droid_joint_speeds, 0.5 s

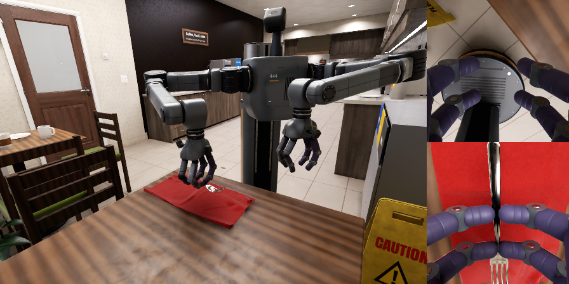R joints 83 103 -94 117 -94 79 60, 419 -443 812, 1 0 -100, -70 71 0, 3, tips 22 -12 156, 22 10 156, -22 9 156, -22 -10 156. L joints 96 22 -100 103 -86 81 -8, 442 -80 858, 0 0 -100, 3 -100 0, 42, tips 22 31 176, 22 -31 176, -22 -31 176, -22 31 176. Torso joints 544. Camera 1090 -485 1194, -94 14 -32, 16 99 -4

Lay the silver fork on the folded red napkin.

[-0.04, 0.10, -0.16, 0.03, -0.08, -0.17, -0.06, 1.00, 0.000, 0.000, 0.000, 0.000, -0.001, -0.002, 0.000, 0.001, 0.002, 0.000, 0.000, 0.000, 0.00, 0.00, 0.00, 0.00, 0.00, 0.00, 0.00, 0.72, 0.000, 0.000, 0.000, 0.000, 0.000, 0.000, 0.000, 0.000, 0.000, 0.000, 0.000, 0.000, 0.002]
